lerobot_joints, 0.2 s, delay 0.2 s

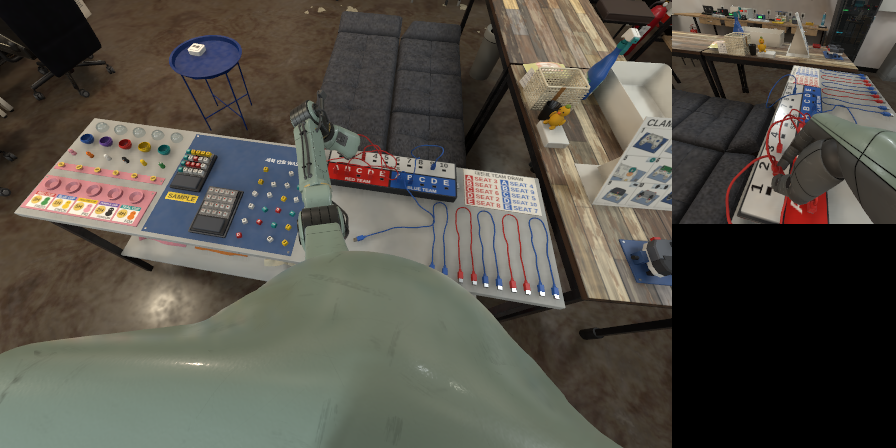R joints -22 39 60 -35 -89 124, 784 141 111, 47 14 -87, -5 -98 -19, 2, tips 19 41 149, 21 70 150, 8 54 76, -14 51 68. Torso joints 615. Base. Camera 93 15 846, 45 10 -88, 23 -97 0
{"j1.pos": -21.5, "j2.pos": 39.4, "j3.pos": 59.6, "j4.pos": -34.6, "j5.pos": -89.1, "j6.pos": 123.6, "grip.pos": 2, "thumb_x.pos": 19.4, "thumb_y.pos": 40.8, "thumb_z.pos": 148.7, "index_x.pos": 21.4, "index_y.pos": 69.6, "index_z.pos": 150.1, "middle_x.pos": 8.4, "middle_y.pos": 53.7, "middle_z.pos": 75.9, "ring_x.pos": -13.8, "ring_y.pos": 51.4, "ring_z.pos": 67.7, "t1.pos": 615.0, "forward.pos": 0.0, "left.pos": 0.0, "turn_left.pos": 0.0}

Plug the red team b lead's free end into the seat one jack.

{"j1.pos": -22.1, "j2.pos": 41.7, "j3.pos": 49.8, "j4.pos": -35.7, "j5.pos": -81.4, "j6.pos": 130.2, "grip.pos": 0, "thumb_x.pos": 19.3, "thumb_y.pos": 48.8, "thumb_z.pos": 145.6, "index_x.pos": 22.5, "index_y.pos": 62.7, "index_z.pos": 148.1, "middle_x.pos": 8.3, "middle_y.pos": 53.7, "middle_z.pos": 76.7, "ring_x.pos": -13.8, "ring_y.pos": 51.4, "ring_z.pos": 67.6, "t1.pos": 614.9, "forward.pos": 0.0, "left.pos": 0.0, "turn_left.pos": 0.0}
